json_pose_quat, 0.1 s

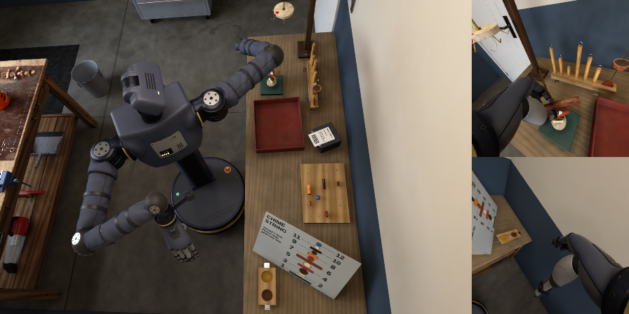R 496 -74 1263, 0 0 -100, 100 0 0, 96, tips 15 -12 123, 21 106 124, 4 106 125, -13 107 122, -28 104 102. L -230 632 976, 41 13 -90, 31 -95 0, 6, tips 16 -32 124, 16 -60 125, 7 -45 63, -10 -43 56, -22 -42 51. Camera 783 125 2424, -39 7 -92, 43 90 -12
{"right": {"position": [0.496, -0.074, 1.263], "rotation": [0.000, -0.707, -0.707, 0.000], "gripper": 0.096, "thumb": [0.015, -0.012, 0.123], "index": [0.021, 0.106, 0.124], "middle": [0.004, 0.106, 0.125], "ring": [-0.013, 0.107, 0.122], "little": [-0.028, 0.104, 0.102]}, "left": {"position": [-0.230, 0.632, 0.976], "rotation": [0.033, -0.963, -0.156, -0.216], "gripper": 0.006, "thumb": [0.016, -0.032, 0.124], "index": [0.016, -0.060, 0.125], "middle": [0.007, -0.045, 0.063], "ring": [-0.010, -0.043, 0.056], "little": [-0.022, -0.042, 0.051]}}

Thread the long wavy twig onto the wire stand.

{"right": {"position": [0.497, -0.074, 1.263]}, "left": {"position": [-0.231, 0.632, 0.961], "rotation": [0.033, -0.964, -0.157, -0.213], "gripper": 0.000, "thumb": [0.017, -0.045, 0.119], "index": [0.018, -0.047, 0.121], "middle": [0.007, -0.045, 0.062], "ring": [-0.011, -0.043, 0.056], "little": [-0.021, -0.042, 0.051]}}
